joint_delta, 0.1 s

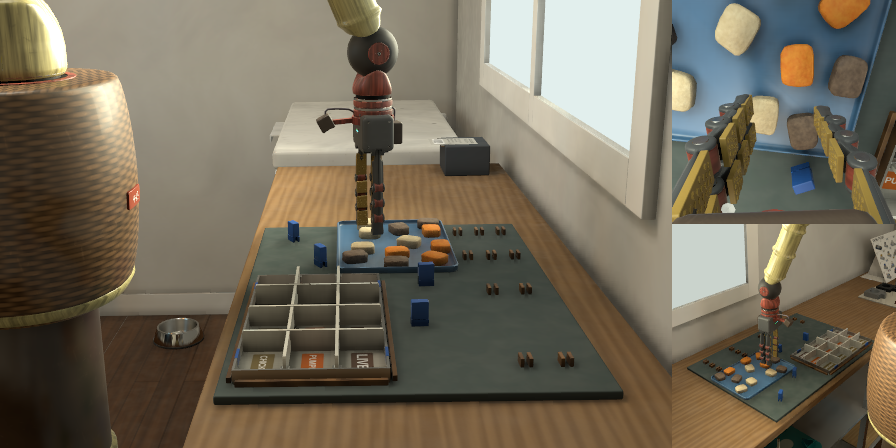R joints -14 35 42 81 -1 23 3, 573 135 84, 0 -1 -100, 22 -98 1, 52. Torso joints 423. Camera 583 -1283 487, -5 96 -28, 100 5 -2

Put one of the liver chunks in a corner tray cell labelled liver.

R460530479460509526508500
